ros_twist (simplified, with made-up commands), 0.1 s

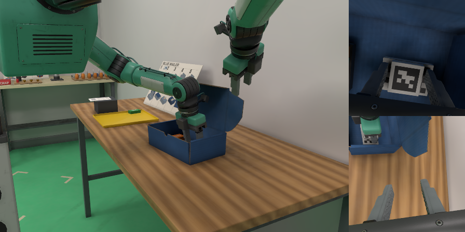R 511 -264 270, 43 43 -79, 87 4 49, 44. L 512 -52 33, 21 2 -98, 5 -100 -1, 59. Base. Camera -101 -846 392, 54 81 -25, 83 -55 0

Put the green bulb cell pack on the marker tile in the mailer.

right_twist: {linear: {x: 0.000, y: 0.000, z: 0.000}, angular: {x: 0.00, y: 0.00, z: 0.00}}
right_gripper: {position: 0.044}
left_twist: {linear: {x: -0.010, y: 0.000, z: 0.115}, angular: {x: 0.00, y: 0.00, z: 0.00}}
left_gripper: {position: 0.064}
cmd_vel: {linear: {x: 0.000, y: 0.000}, angular: {z: 0.00}}
